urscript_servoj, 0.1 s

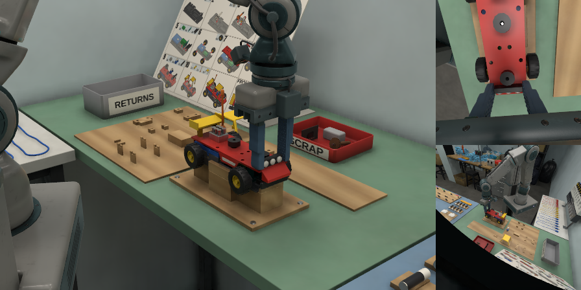R joints 51 25 -43 116 23 48 42, 88 -435 95, 0 1 -100, 51 -86 -1, 43. Torso joints 432. Base. Camera -752 -260 476, 92 -10 -39, -11 -99 -1
servoj([0.8946, 0.4415, -0.7430, 2.0175, 0.3945, 0.8367, 0.7411])
rq_move(156)
set_torso([0.432])
set_base([0.000, 0.000, 0.0000])

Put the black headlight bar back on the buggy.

servoj([0.9012, 0.4389, -0.7388, 2.0196, 0.4015, 0.8348, 0.7331])
rq_move(130)
set_base([0.000, 0.000, -0.0001])
